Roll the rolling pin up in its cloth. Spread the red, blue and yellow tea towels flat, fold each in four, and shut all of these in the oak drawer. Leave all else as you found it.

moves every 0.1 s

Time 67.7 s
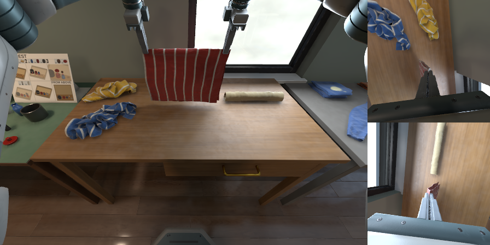C545 R547554418500595530499530405002e588503324 L456554419501595531502469595003e410507328 E500545

R500498499501501500500
hold
hold
hold
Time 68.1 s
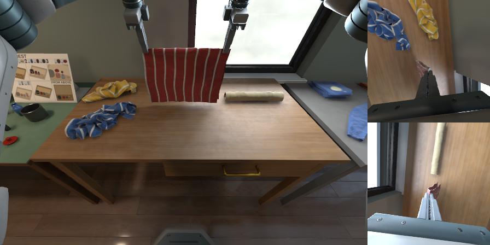C545 R547553418501595531498531405002e588503323 L456553419500595531502469595003e410507328 E500545

L500499499
hold
hold
hold
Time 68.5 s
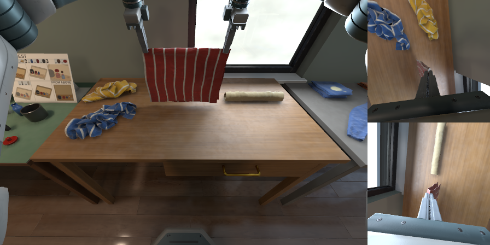C545 R547553418501595531498531405002e589503323 L456553419501595531502469595003e410507328 E500545

hold
hold
hold
hold
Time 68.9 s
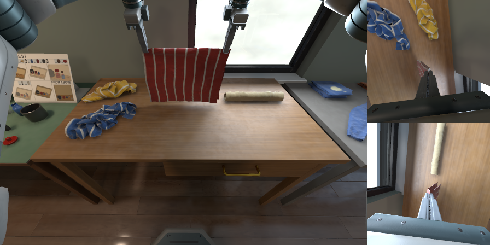C545 R547553418501595531498531405002e589503323 L456553419501595531502469595003e410507328 E500545

hold
hold
hold
hold
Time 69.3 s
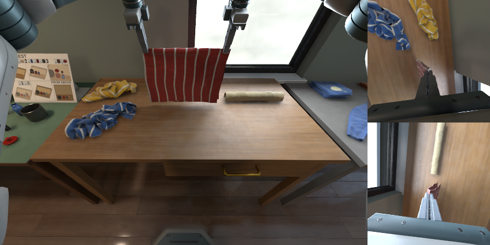C545 R547553418501595531498531405002e589503323 L456553419501595531502469595003e410507328 E500545

hold
hold
hold
hold
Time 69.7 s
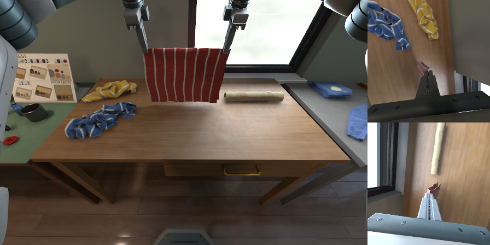C545 R547553418501595531498531405002e589503323 L456553419501595531502469595003e410507328 E500545

hold
R500503495 L500504495e499500499
R500509491501500500500 L500509491501500500500
R500517485 L499517485502500500500
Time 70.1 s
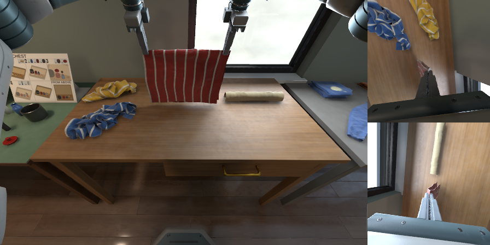C545 R547555416501595531498531405002e590503323 L456556418500595531502469595003e409507328 E500545

R500522480502499500500 L499522480502500500500
R500526476503500500500 L499526476502500500500
R500528473503500500500 L500528473503500499500
R500528472503500500500 L500528471503500499500
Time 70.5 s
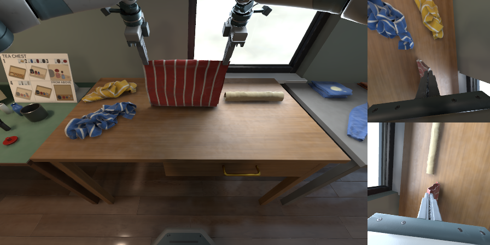C545 R547565409501594535498535406002e599504319 L456565410501594535502465594003e399509325 E500545

R500528471503500500500 L500528471503500500500
R500527471503500500500e521504491 L499528471503500500500e478507492
R500527471503500500500e519504491 L499528471503500500500e480506492
R500528471503500500500e518505492 L500527471503500500500
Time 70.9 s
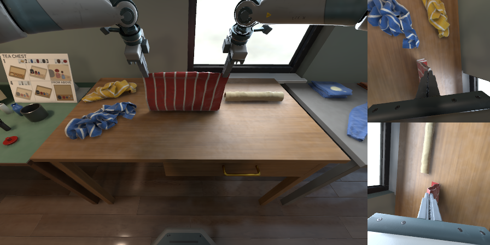C545 R546575399501592539498539408002e607505316 L456575401501592539501461592003e389511322 E500545

R500528470504500500500e517506493 L500527471504500500500
R500528471504500500500e516507493 L500527471504500500500
R500527471504500500500e515508494 L500528471504500500500
R500527471504500500500e514509495 L499528471504500500500
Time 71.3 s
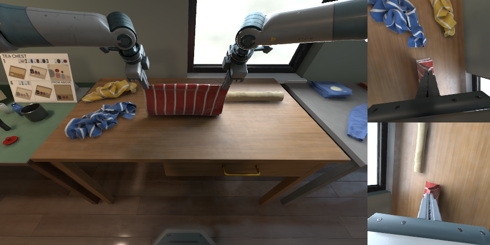C545 R546584390501590543498544410002e614507313 L456584391500590543501457590003e383513319 E500545

R500527472504500500500e512509497 L499528471504500500500
R500528471504500500500e511510498 L500527471504500500500
R500528471504500500500e510511499 L500527471504500500500
R500528471504500500500e509513500 L500527471504500500500
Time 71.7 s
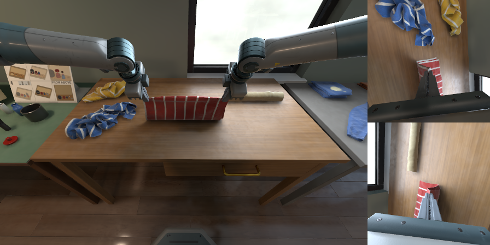C545 R546594380501588548498548412002e618510311 L455595382500588548501452588003e379517318 E500545

R500527471504500500500e508514501 L500527472504501500500
R500527472504500500500e505515503 L500528472504500500500
R500527472505500500500e507515503 L499528472504500500500
R500528472505500500500 L500527472505500500500
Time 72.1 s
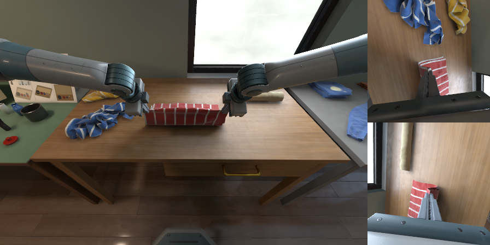C545 R546604371501585553498553415002e620515312 L455604372501585553501447585003e376522318 E500545

R500527471505500500500 L500527471505500500500
R500527471505500500500 L500527471505500500500
R500526471505500500500 L499527471505500500500
R500526471505500500500 L499526471505500500500
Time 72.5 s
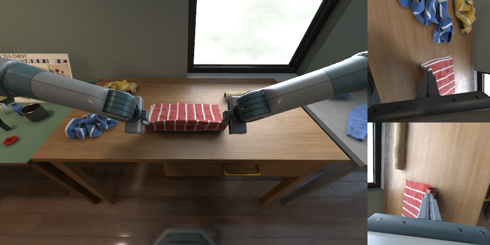C545 R546614361501582558498558418002e622522314 L455614363501582558501442582003e375529319 E500545

R500526471504500500500e497525510 L499526470505500500500
R500525471504500500500e497525510 L500524470504500500500
R500522473504500500500e498531509 L500522472504500500500
R500515480e498526507 L500518478
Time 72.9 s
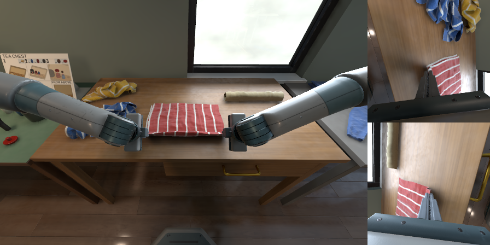C545 R546622352501579562499562421002e621531317 L455622353501578562501438578003e376538322 E500545

Re501517503 L500511486
R500502497
hold
L500499499
R500499499
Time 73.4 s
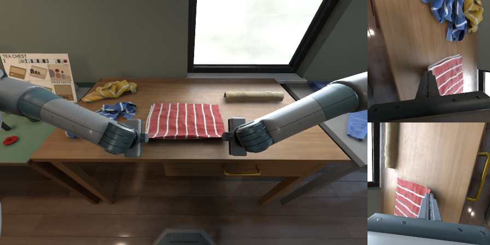C545 R546624350501578562498562422002e621535318 L455624351501578562501438578003e376541323 E500545

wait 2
R500500498 L500500499
R500501497499500499500 L500501498499500500500
R501503495497500499500 L500503497497500500500
R501505494496500500500 L500504496496500500500
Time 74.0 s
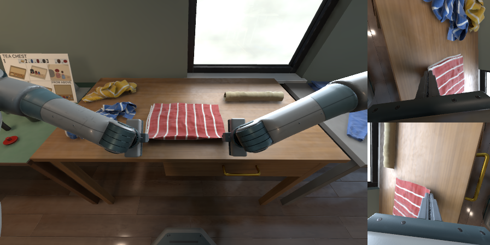C545 R546624349502580560499561420002e621535318 L455625350501580561501439580003e376541323 E500545

R501506494495500500500 L500504496495500500500
R501506494495500500500 L501504496495500500500
R501505495496500500500 L501504496496500501500
R501503496497500500500 L500503497497500501500
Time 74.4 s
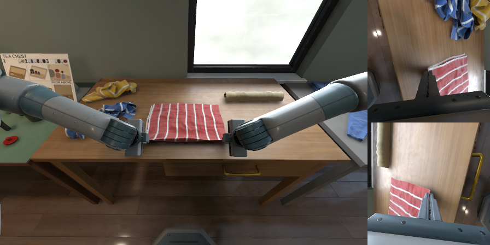C545 R546627348501583556499556417002e622535318 L455627349501583556502444583003e376541323 E500545

R501502497498500500500
R500500498
hold
hold
hold
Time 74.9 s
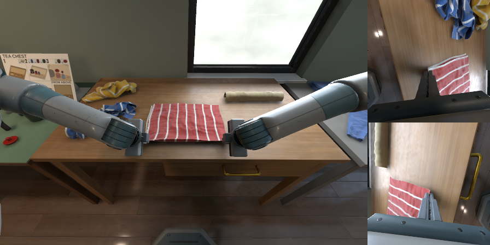C545 R546627347501584555499555416002e622535317 L455627349501583555502445583003e377541323 E500545

R500499499500500500517 L500499499500500500517
hold
hold
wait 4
R501496495498500500500 L499496495498500500500
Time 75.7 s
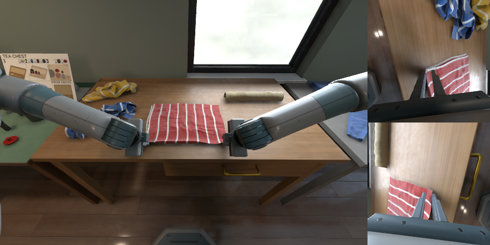C545 R546627347501584555499555416019e622535317 L455627349501583555502445583020e377541323 E500545

R501491492496500500500 L499492492496500500500
R503484489494500500500e504479492 L497484489493500500500
R505479488491500500500 L496479488491500500500
R508475492489500500500 L494475490488500500500
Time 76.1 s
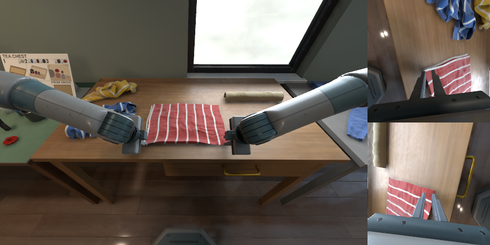C545 R547623344501587549499549413019e623530315 L454623346501587549502451587020e375536321 E500545

R510474496488500500500 L494474493486500500500
R513474502488500500500 L493474497486500500500e492471485
R513477505489500500500 L494476498487500500500e494475487
R512481507491500500500 L495481499490500500500e495482490
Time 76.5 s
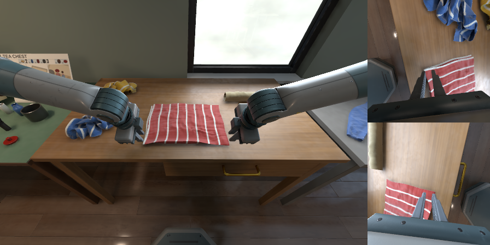C545 R551615345501593537499537407019e628521308 L452615345500594535502465594020e371526316 E500545

R510487506494500500500 L496486500493500500500
R506492504 L497492500496499500500
hold
hold
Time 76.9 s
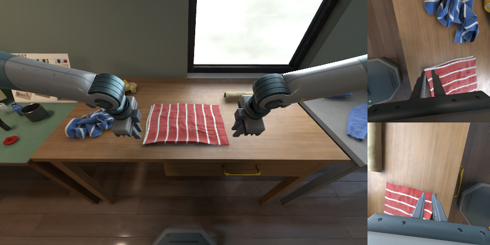C545 R554611346501595531499531405019e630518304 L451611345500596528502472596020e370523314 E500545

L500499499500500500500
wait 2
R504496506500500500540
R510493513500500500540e503497495
R518489524500500500540
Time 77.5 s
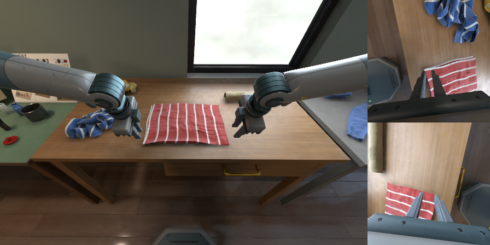C545 R555610348501595531499531405052e631518304 L451611345500596528502472596020e370523314 E500545

R524487532500500500524
R529486539
R531486543
R532487544e505502495
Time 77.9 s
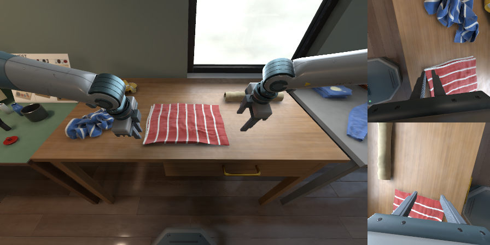C545 R564606361501595531499531405076e635519300 L451611345500596528502472596020e370523314 E500545

R532488545
R532490545
R532492546
R532494546
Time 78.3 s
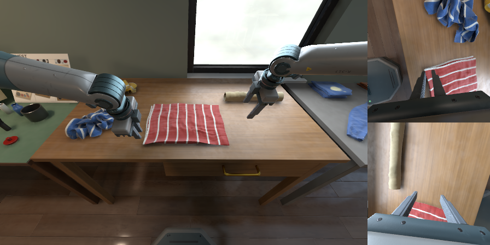C545 R575603377500595531499531405076e636520299 L451611345500596528502472596020e370523314 E500545

R533496546e493507511
R533498546e491505512
R533500545
R533501545
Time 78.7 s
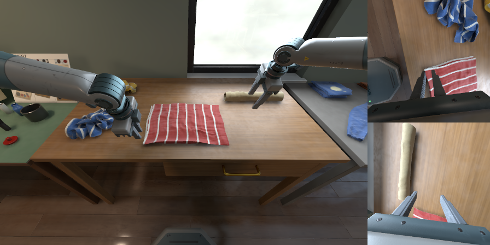C545 R587603393500595530499530405076e634522302 L451611345500596528502472596020e370523314 E500545

R533502545
R533504545
R533505545
R532507545
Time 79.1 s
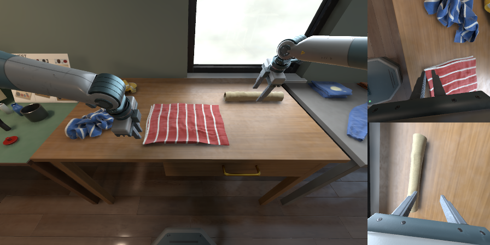C545 R599604408500595530499530405076e629527309 L451611345500596528502472596020e370523314 E500545

R530510545
R523516545
R516523543
R508530533
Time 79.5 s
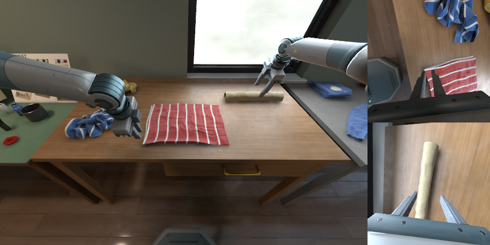C545 R608609424500595530499530405076e619535319 L451611345500596528502472596020e370523313 E500545

R503535523
R501534513
R500530507
R500523504
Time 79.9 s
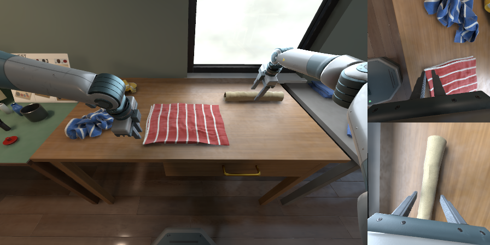C545 R609621431501595531499531405076e612544325 L451611345500596528502472596020e370522313 E500545

R499517502
R499510501
hold
hold
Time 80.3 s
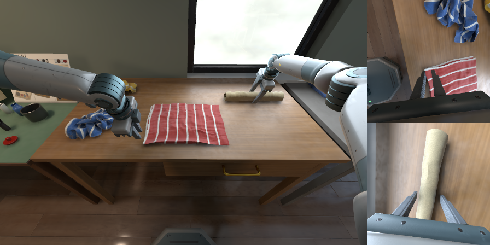C545 R609626432501595531499531405076e611547326 L451611345500596528502472596020e370523313 E500545

hold
R499498498500500500460
R499498498500500500460
R499499498500500500460
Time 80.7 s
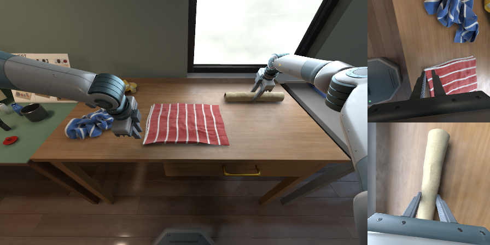C545 R609626432501595531499531405047e611547326 L451611345500596528502472596020e370523313 E500545

R500500498500500500490
R500499498500500500490
R500499498500500500490
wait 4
R499497498
R499494497
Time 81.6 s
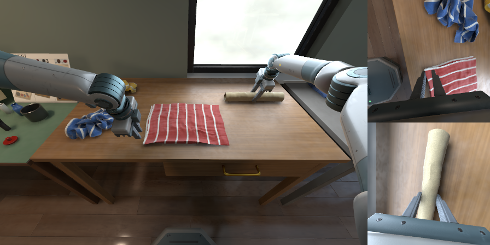C545 R609626432501595531499531405047e611547326 L451611345500596528502472596020e370523313 E500545

R499490496
R500486496
R500483496
R499482496
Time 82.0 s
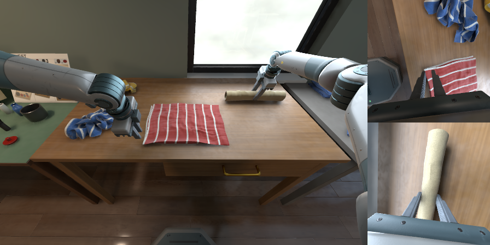C545 R609622431501595531499531405047e612545325 L451611345500596528502472596020e370522313 E500545

R498484496
R499486497
hold
hold
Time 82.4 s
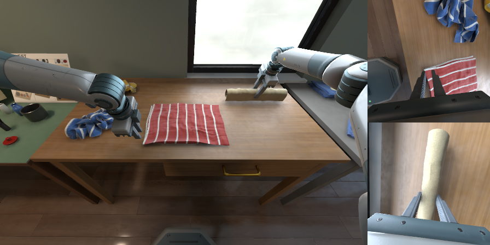C545 R609619430501595531499531405047e613543324 L451611345500596528502472596020e370522313 E500545

hold
hold
hold
hold
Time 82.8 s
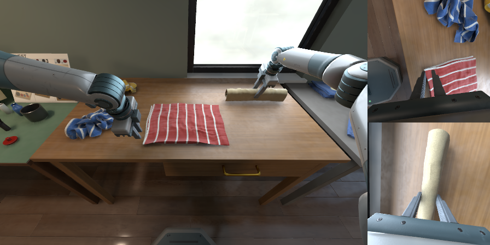C545 R609619430501595531499531405047e613543324 L451611345500596528502472596020e370522313 E500545

hold
hold
hold
R497491497e495495504
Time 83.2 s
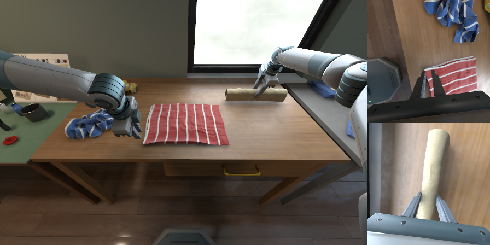C545 R609619430501595531499531405047e613543324 L451611345500596528502472596020e370522313 E500545

R494484497
R488475496
R483470495
R475472494
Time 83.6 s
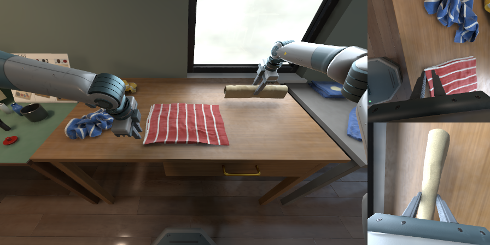C545 R605611429501595531499531405047e613538323 L451611345500596528502472596020e370522313 E500545

R468476494
R462483494
R459486495
R458490495
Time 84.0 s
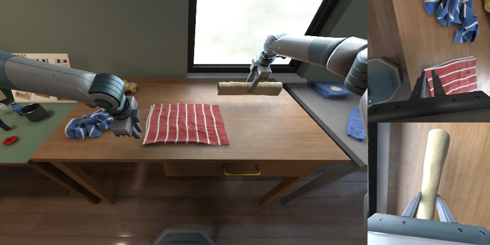C545 R592606428501595531499531405047e611533323 L451611345500596528502472596020e370522313 E500545

R458491495
R460493495
R461495496
R467496497e482495508
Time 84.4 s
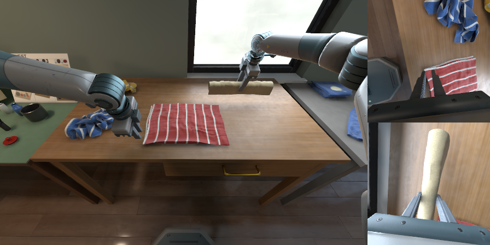C545 R579605427501595531499531405047e607530325 L451611345500596528502472596020e370522313 E500545

R475497497
R485497498
L500499499
R499498498
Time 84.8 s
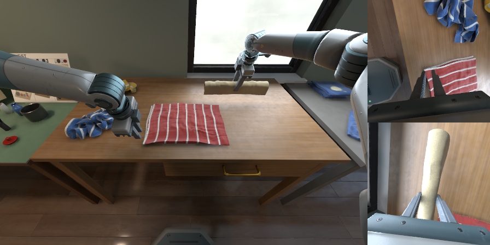C545 R574604427501595531499531405047e604528327 L451611345500596528502472596020e370522313 E500545

hold
hold
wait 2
B499499500
B498498500
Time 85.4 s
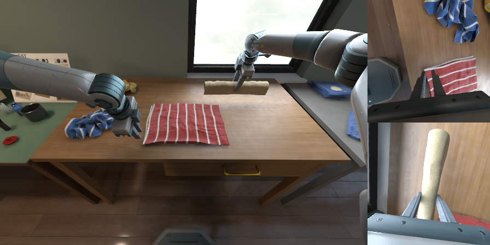C545 R574604427501595531499531405047e604528326 L451611345500596528502472596020e370522313 E500545

B496497500
B495497500
B494496500
B493496500
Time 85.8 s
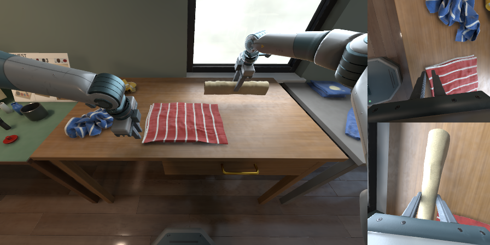C545 R574604427501595531499531405047e604528327 L451611345500596528502472596020e370522313 E500545

B492495500
B491495500
B491495500
B491495500
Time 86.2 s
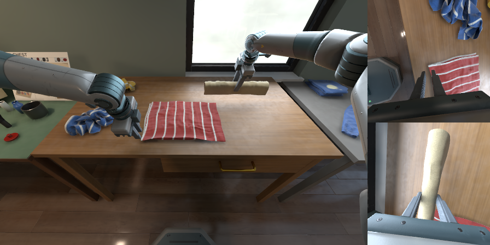C545 R574604427501595531499531405047e604528327 L451611345500596528502472596020e370522313 E500545

B492495500
B492495500
B493495500
B494496500
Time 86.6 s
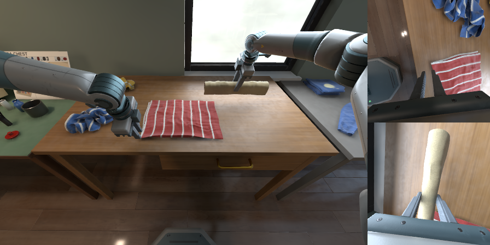C545 R574605427501595531499531405047e604528327 L451611345500596528502472596020e370522313 E500545

B495497500
B495497500
B496498500
hold
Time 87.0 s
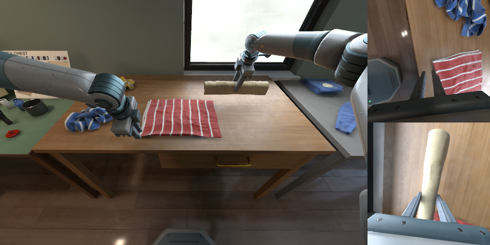C545 R574604427501595531499531405047e604528327 L451611345500596528502472596020e370522313 E500545

hold
B499499500
B498498500
B496497500
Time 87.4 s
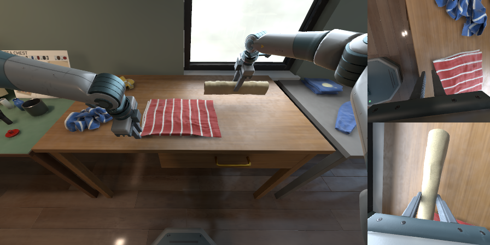C545 R574605427501595531499531405047e604528326 L451611345500596528502472596020e371522313 E500545

B495497500
B494496500
B493496500
B492495500
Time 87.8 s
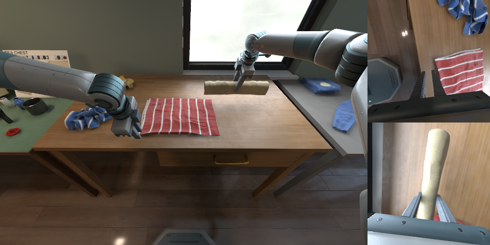C545 R574604427501595531499531405047e604528326 L451611345500596528502472596020e370522313 E500545

B491495500
B491495500
B491495500
B492495500
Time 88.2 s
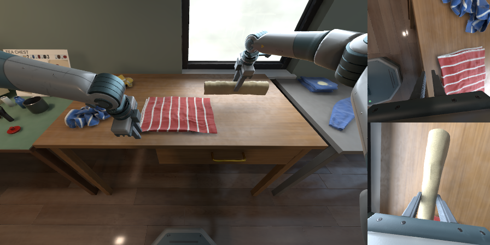C545 R574604427501595531499531405047e604528327 L451611345500596528502472596020e370522313 E500545

B492495500
B493495499
B493495500
B494496500
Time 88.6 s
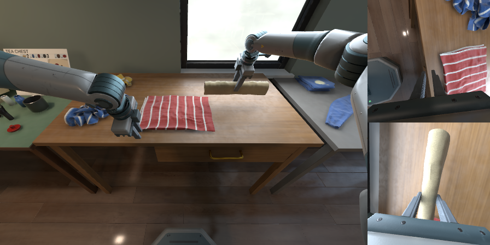C545 R574604427501595531499531405047e604528327 L451611345500596528502472596020e370522313 E500545

B495497500
B497498500
B498499500
hold
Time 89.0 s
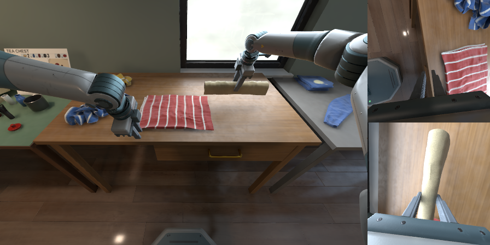C545 R574604427501595531499531405047e604528327 L451611345500596528502472596020e370522313 E500545

B499500500
B498499500
B496498500
B495497500
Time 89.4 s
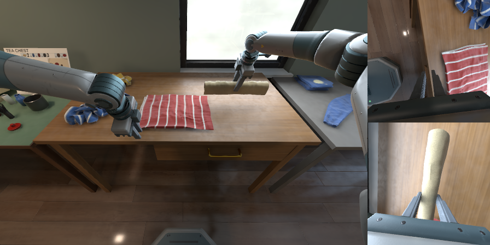C545 R574605427501595531499531405047e604528326 L451611345500596528502472596020e370522313 E500545

B494496500
B493495500
B493495500
B492495500
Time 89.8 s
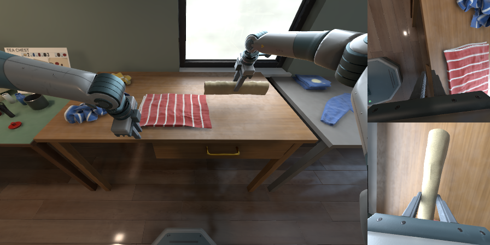C545 R574604427501595531499531405047e604528327 L451611345500596528502472596020e370522313 E500545

B491495500
B491495500
B492495500
B492495500
